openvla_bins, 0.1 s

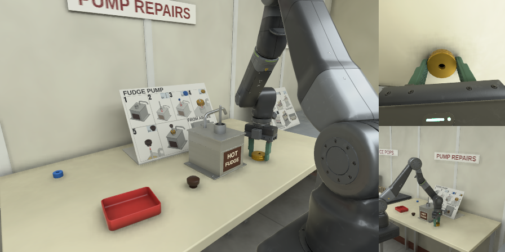R 268 113 880, 1 96 27, 75 17 -64, 54. Base. Camera 373, -1 -96 -28

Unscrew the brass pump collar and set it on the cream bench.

128 129 128 128 128 128 157 128 128 128
